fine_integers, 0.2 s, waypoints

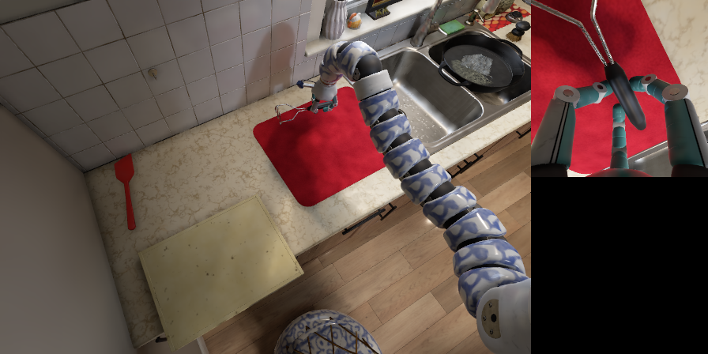R 898 -367 63, 9 1 -100, 39 -92 3, 28, tips 0 -16 145, 20 10 146, -24 13 144. Camera 335 182 916, 41 -23 -88, -49 -87 0
89800,-36711,6330,30615,6275,1418,2773,0,-1581,14535,2049,989,14587,-2385,1274,14430

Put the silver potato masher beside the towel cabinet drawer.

88367,-40855,4802,30595,6258,1369,1264,100,-585,14063,619,-411,13692,-2340,1358,14424
